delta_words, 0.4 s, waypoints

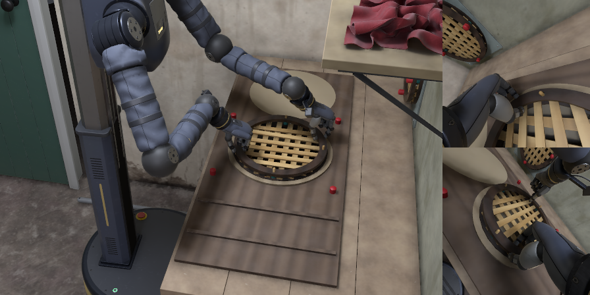R 49 1235 1503, 0 100 0, 97 0 22, 9, tips 16 31 124, 15 64 126, 7 45 63, -10 43 56, -22 42 51. L 322 1235 1566, 0 100 0, -97 0 -23, 10, tips 15 -28 124, 15 -61 126, 7 -45 62, -10 -42 56, -22 -42 51. Base. Camera 1285, 0 63 77, 100 1 0

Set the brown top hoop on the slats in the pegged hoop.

R down 1 tipaway 0 open 1t500498500i500502500m500499501r500500500l501499500 L down 1 tipaway 0 open 1t500502500i500498500m500500500r500500500l501501500 B500500500
